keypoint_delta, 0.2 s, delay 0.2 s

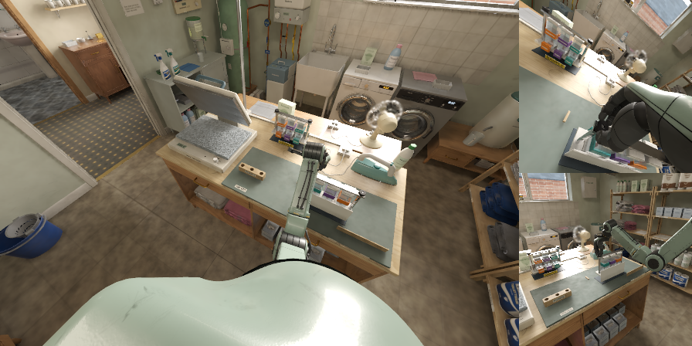R 260 690 578, 0 100 0, 64 0 77, 21, tips 19 35 149, 30 75 150, 8 75 150, -13 48 75. Base. Camera 944, 0 78 63, 100 0 0

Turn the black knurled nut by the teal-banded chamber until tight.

R500500500506500520495500481t504530489i498486495m499484493r500501495 B500500500
